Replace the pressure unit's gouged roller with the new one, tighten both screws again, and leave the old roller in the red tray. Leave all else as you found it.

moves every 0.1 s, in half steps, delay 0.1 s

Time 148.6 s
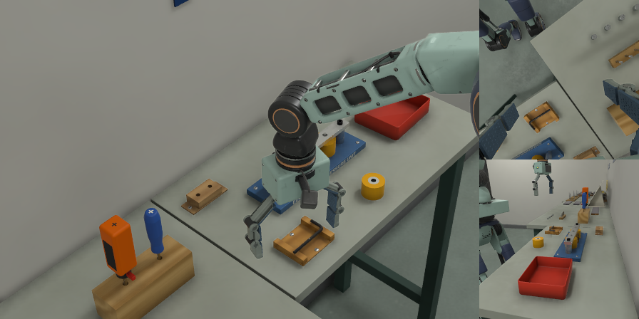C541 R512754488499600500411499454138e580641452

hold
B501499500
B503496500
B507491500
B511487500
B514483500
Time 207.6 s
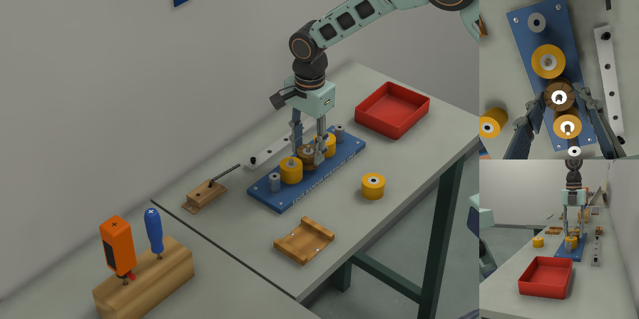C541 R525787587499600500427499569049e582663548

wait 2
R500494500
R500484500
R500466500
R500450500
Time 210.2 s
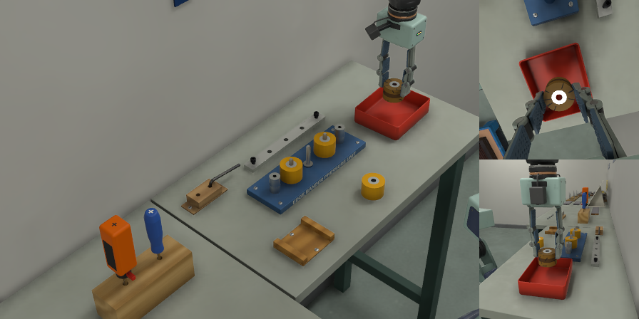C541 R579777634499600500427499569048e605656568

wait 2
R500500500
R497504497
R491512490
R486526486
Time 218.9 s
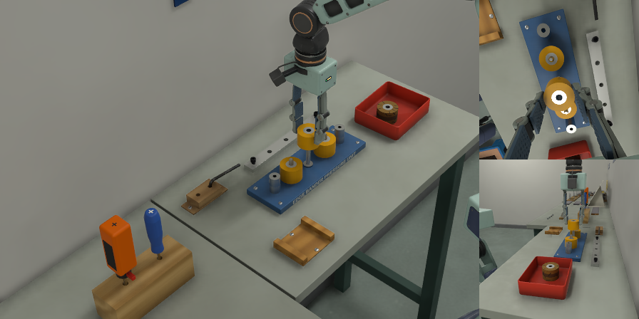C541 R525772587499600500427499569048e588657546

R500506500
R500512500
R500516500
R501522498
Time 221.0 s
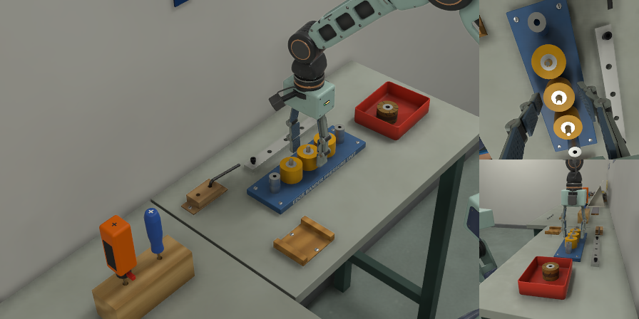C541 R525787587500600500427500569064e582663549

R495464507
R486454518
R472460538
R455480559
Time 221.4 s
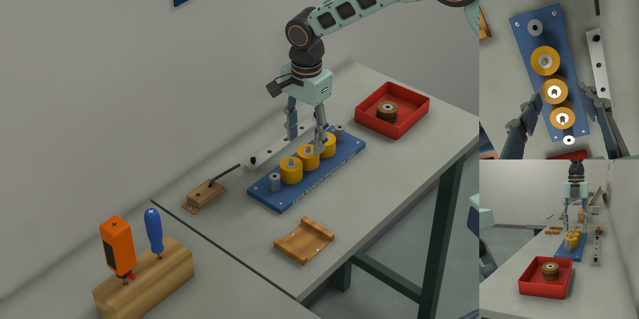C541 R523779590500600500427500569064e584661548

R446502569
R447516567
R460530553
R475550531
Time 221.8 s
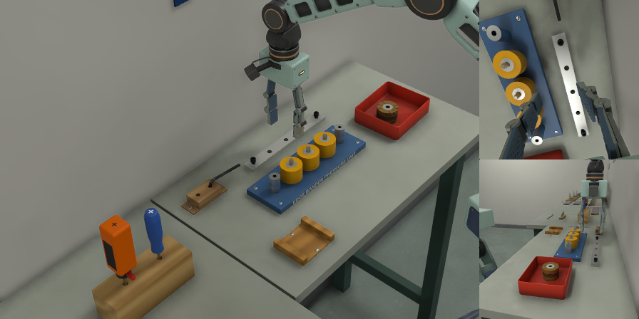C541 R512780604500600500427501569064e577672556

R488554514501500503476
R496542505
R499524502
hold
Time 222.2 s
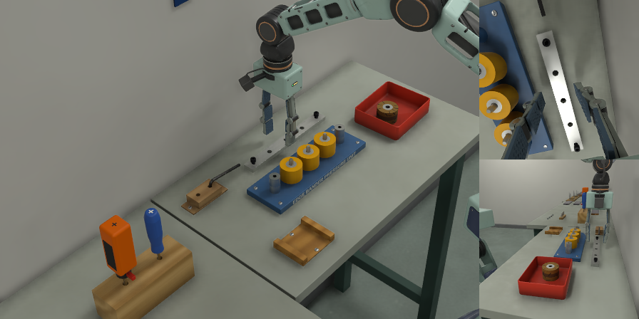C541 R509790607500600500427500569049e572680561

hold
R501500498
hold
hold
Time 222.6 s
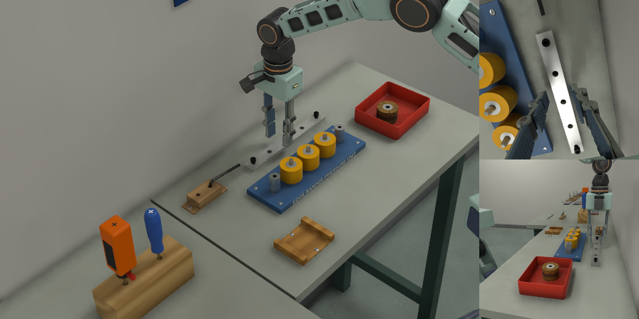C541 R509790607499600500427499569040e572680561

hold
R499506502
R499514502
R499522502
R499526502
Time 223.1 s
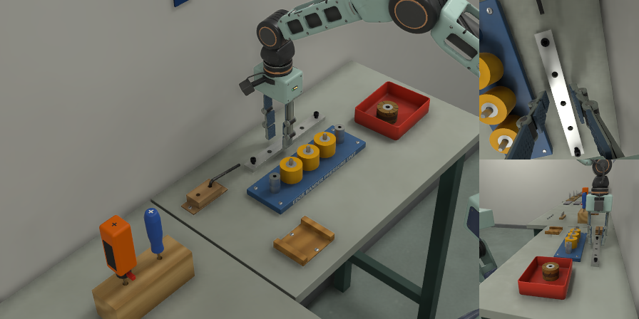C541 R509792607500600500427500569040e572681561

R499520502
R500512500
R500506500
hold
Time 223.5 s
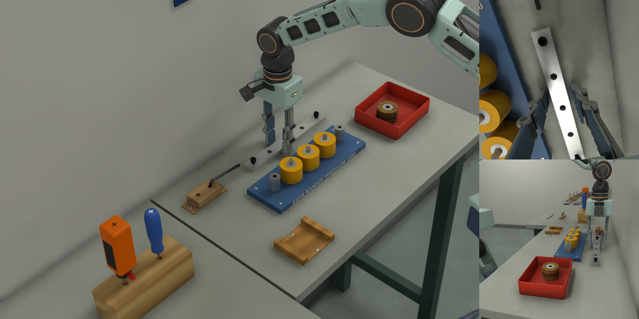C541 R509796608499600500427500569040e571683562

hold
R500500500500500500460
hold
hold
hold
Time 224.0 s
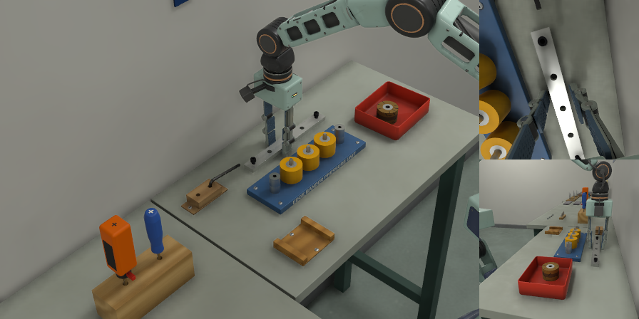C541 R509797608500600500427500569034e570683562

hold
hold
hold
hold
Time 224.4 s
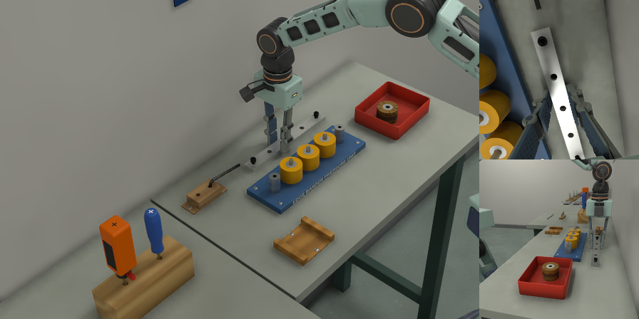C541 R509797608499600500427500569027e570683562

hold
hold
R500486500
R500470500
R500442500
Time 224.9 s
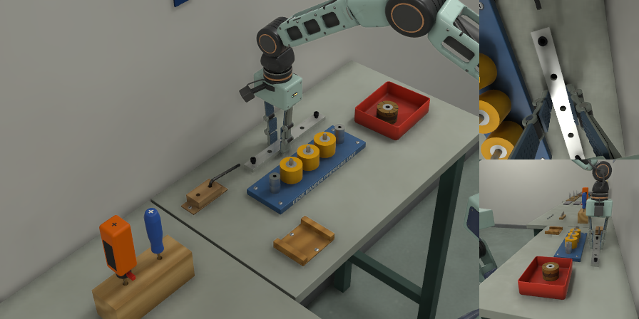C541 R509796608499600500427500569027e571683562

R501422498
R507418488
R513430473
R523452449
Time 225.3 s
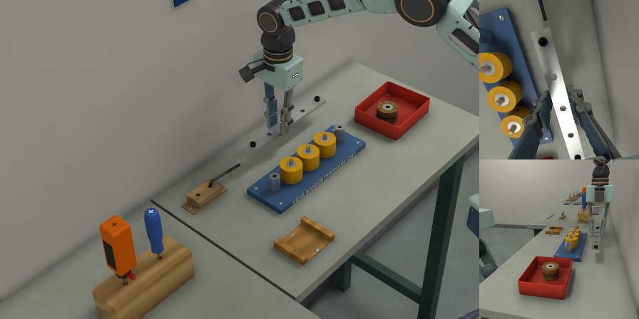C541 R510781607499600500427499569027e575675559

R531474428
R536488420
R535494424
R529504438
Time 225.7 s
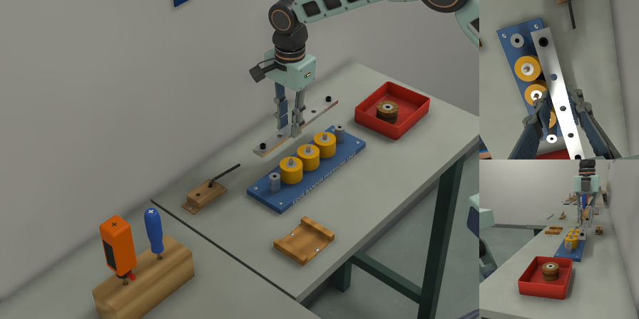C541 R516775593499600500427499569027e581663550

R520512456498500499500
R511514478
R502510494
R500506500
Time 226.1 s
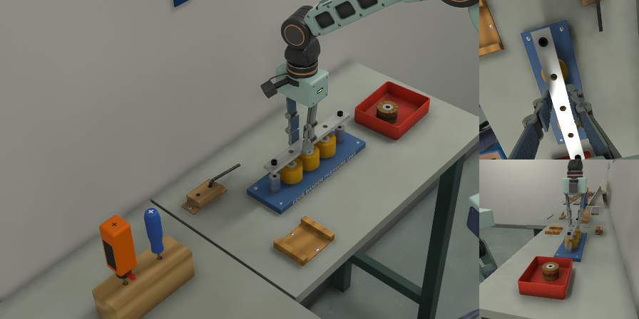C541 R521777583499600500427499569027e585659545

hold
hold
R500500500
R498504499
R499508497503500499500
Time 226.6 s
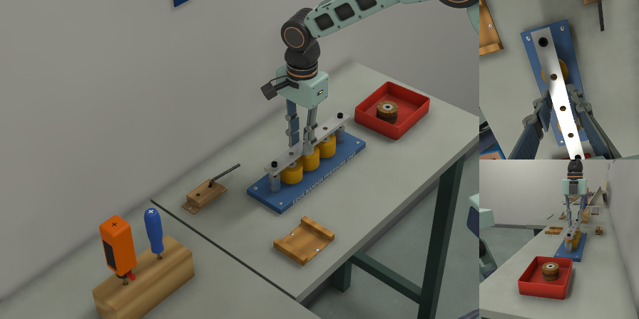C541 R521778583499600499427500569027e584660545

R499510497
R501510498
R500510500500502500500
R499512497
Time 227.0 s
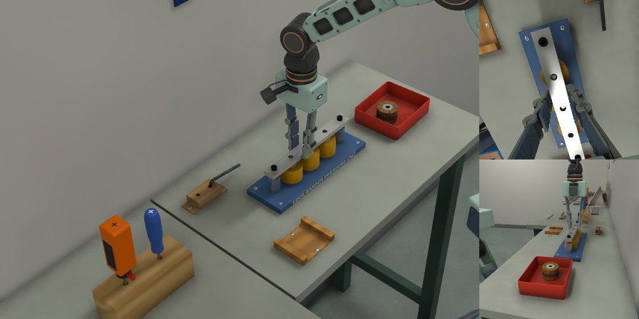C541 R521780583499600501427499569027e583660545

R499510497
R499506497
R499504497
hold
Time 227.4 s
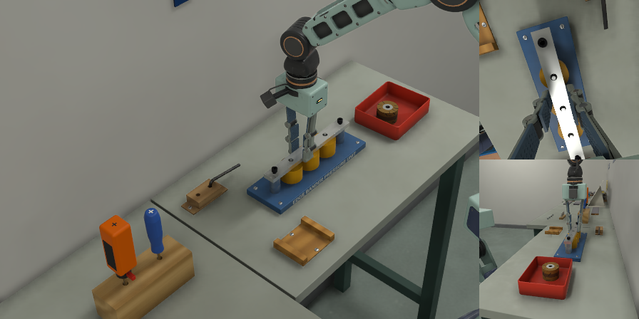C541 R521782583499600501428499569027e582661545

hold
R499502497500500500513
hold
hold
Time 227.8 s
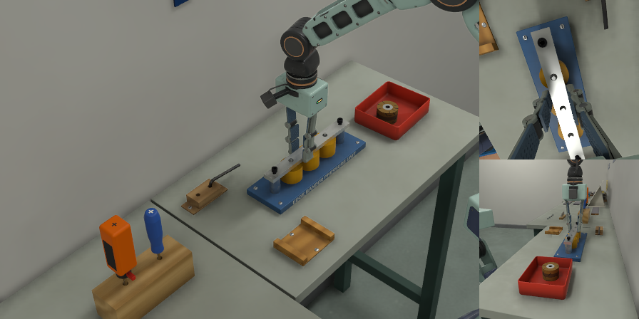C541 R520783582499600500428499569033e582661545

hold
R502498501
R502490501
R497480501
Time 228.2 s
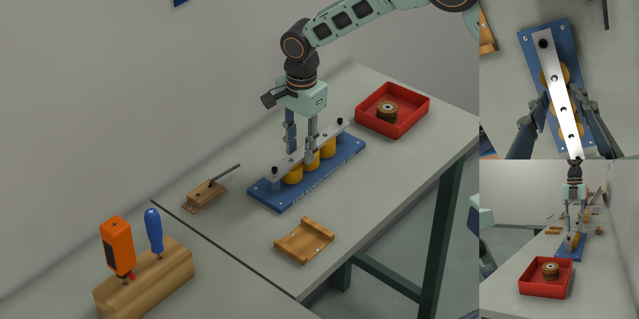C541 R520782582499600500428499569040e582661545

R483472500
R467468497
R439476495
R416488494500500500477
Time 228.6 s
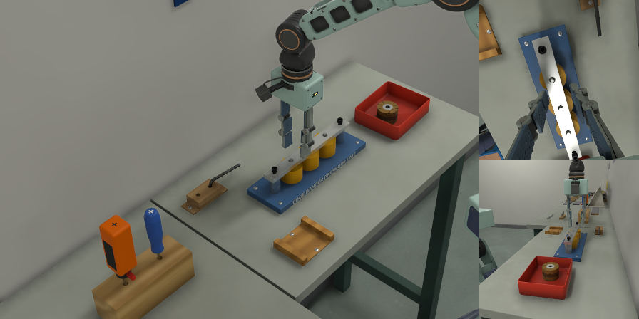C541 R517777582499600500428499569040e582661544

R402500491
R398506491
R403518496
R409530496
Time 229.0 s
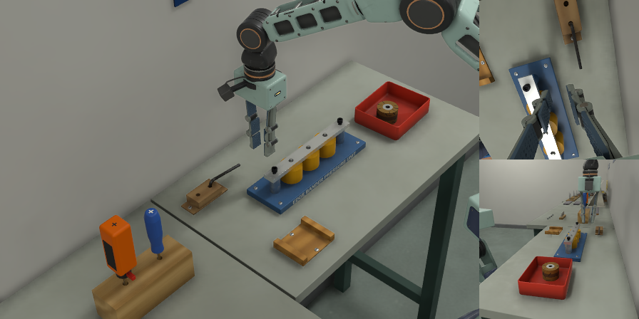C541 R497776580500600500428500569023e571674545

R426538496501498503500
R449540499
R474530500
R489520500
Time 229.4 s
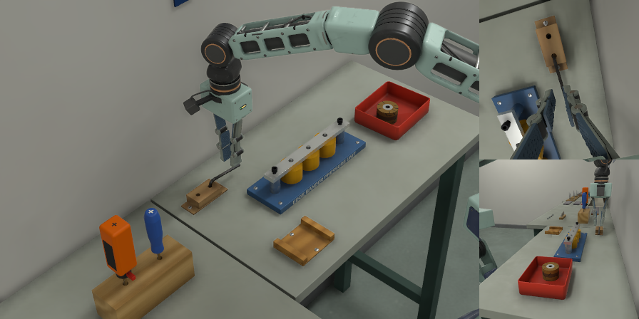C541 R481783580500600501427500569017e560692548

R497508501
R500502500
hold
hold
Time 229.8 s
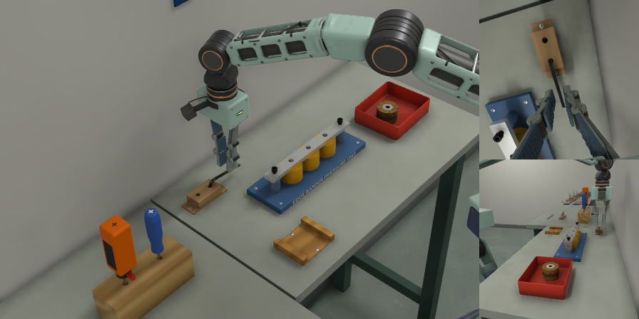C541 R480786580499600501427499569017e559694548

hold
R500504500
R500508500
R500514500498500499500
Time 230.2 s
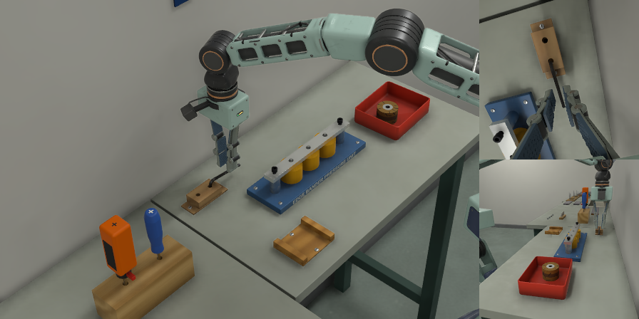C541 R480787580499600501427499569017e559694548

R498518499
R498522499
R500520500
R500514500
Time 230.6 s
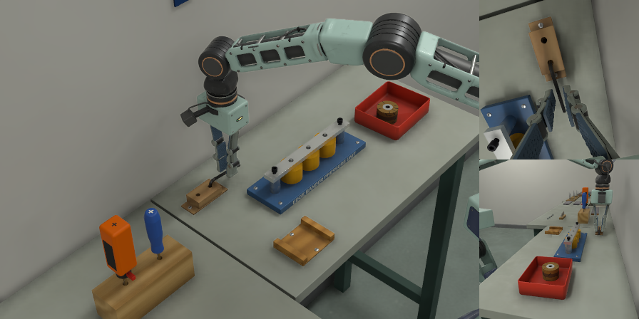C541 R480791579499600500427500569017e559696549

R500508500
hold
R500502500
R500502500500500500483
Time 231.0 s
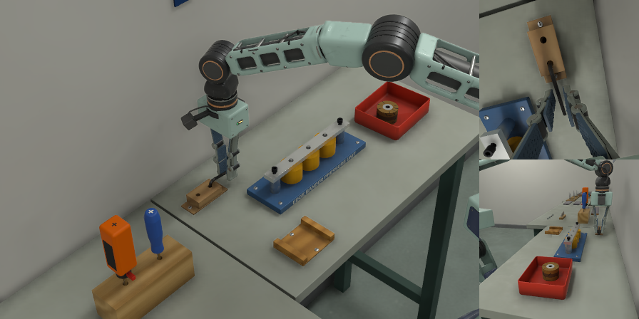C541 R480792579499600500427500569017e558697549

hold
hold
hold
hold
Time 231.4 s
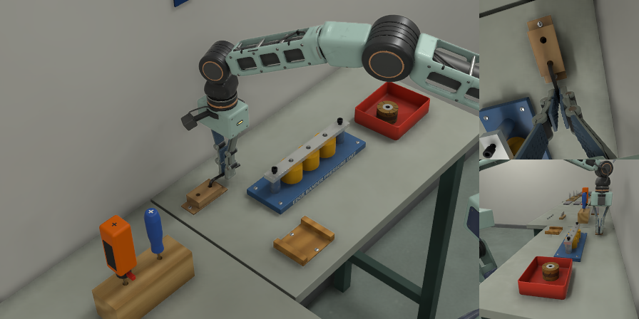C541 R480792579499600500427500569005e558697549

hold
R500498500
R500496500501500498500
R498494499503500497500
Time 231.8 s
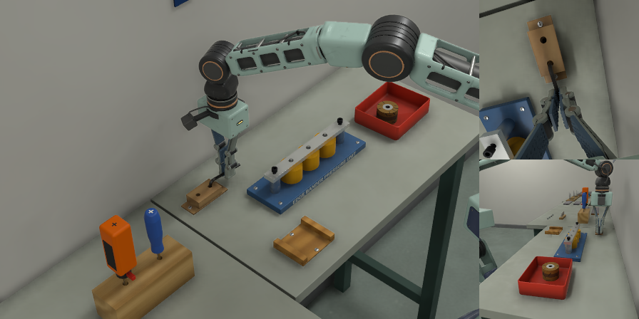C541 R480792579499600500427500569004e558697549

R499492497507500494500
R497486497510500491500
R497480497511500489500
R496476499510500491500
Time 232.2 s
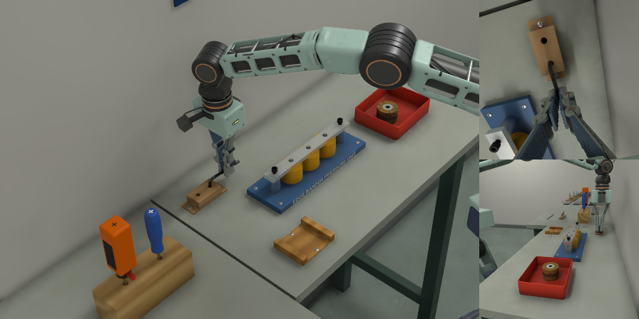C541 R479790579505600506427500569004e557700546

R499472497507500494500
R500470500
R500476500
R500486500
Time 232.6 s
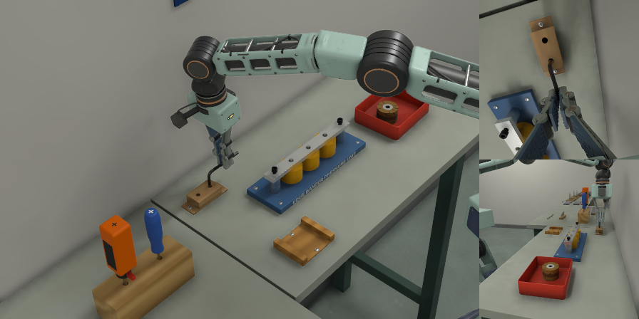C541 R479784578508599510427499569004e555703545

R500494500
hold
hold
R502486501500498500500
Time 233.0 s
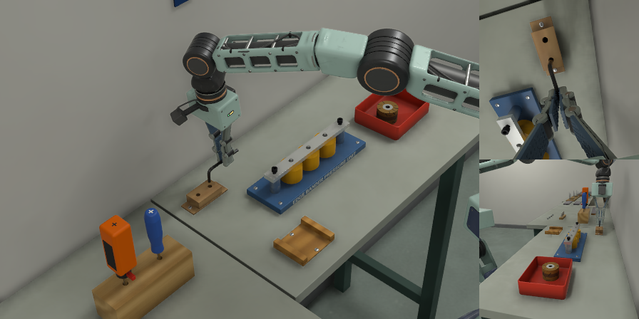C541 R479783578508599509427500569004e556702545

R504470501500494500500
R510450502500488500500
R516440502501480498500
R523448501501474498500
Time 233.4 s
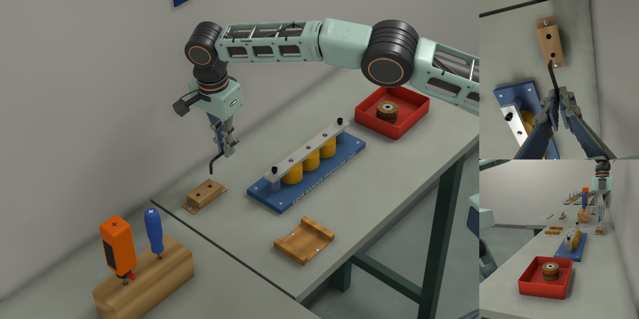C541 R480775579507599510423499563004e557697544

R528466500500468500500
R530482501500466500500
R530490499500464500500
R529496499500464500500
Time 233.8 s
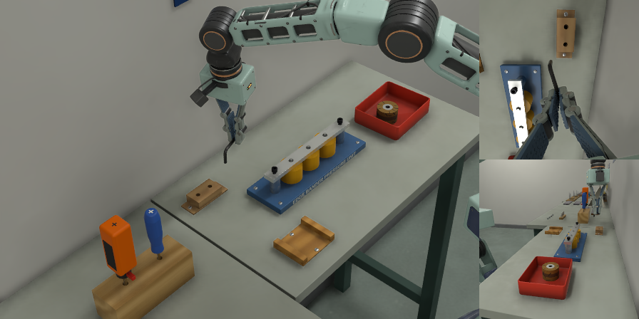C541 R486768579505599512410499543004e563683542

R530496499501464498500
R530496499501464498500
R530494499500464500500
R530494501500464500500
